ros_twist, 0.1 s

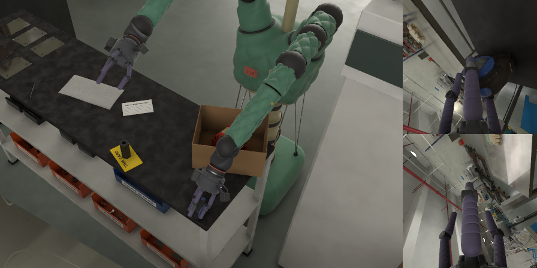R 857 -174 396, 95 29 -14, -13 -4 -99, 72. L 899 193 42, 72 -1 -70, -70 0 -72, 38. Camera 1441 617 1223, -53 -39 -75, -60 80 1

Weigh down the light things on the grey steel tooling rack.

right_twist: {linear: {x: 0.000, y: 0.000, z: 0.000}, angular: {x: 0.00, y: 0.00, z: 0.00}}
right_gripper: {position: 0.072}
left_twist: {linear: {x: 0.000, y: 0.000, z: 0.000}, angular: {x: 0.00, y: 0.00, z: 0.00}}
left_gripper: {position: 0.000}
